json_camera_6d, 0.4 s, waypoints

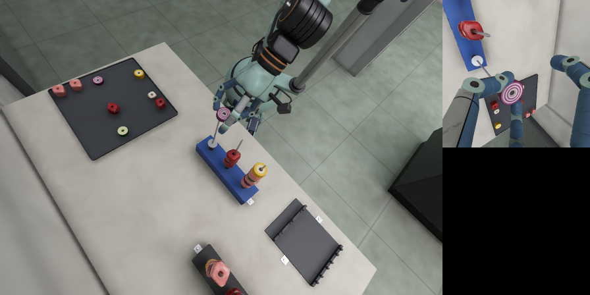R 17 -74 521, -54 64 54, -81 -22 -54, 59, tips 0 -12 147, 50 29 147, -37 22 147. Base. Camera 743, 16 -41 -90
{"arm": {"position": [0.017, -0.074, 0.521], "rotation": [0.225, 0.734, -0.641, -0.810, -0.225, -0.541], "gripper": 0.059, "thumb": [0.000, -0.012, 0.147], "index": [0.050, 0.029, 0.147], "middle": [-0.037, 0.022, 0.147]}, "base": [0.000, 0.000, 0.000]}

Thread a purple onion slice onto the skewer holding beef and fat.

{"arm": {"position": [0.058, -0.042, 0.522], "rotation": [0.223, 0.717, -0.660, -0.806, -0.245, -0.538], "gripper": 0.044, "thumb": [0.000, -0.008, 0.145], "index": [0.050, 0.029, 0.147], "middle": [-0.029, 0.015, 0.145]}, "base": [0.000, 0.000, 0.000]}
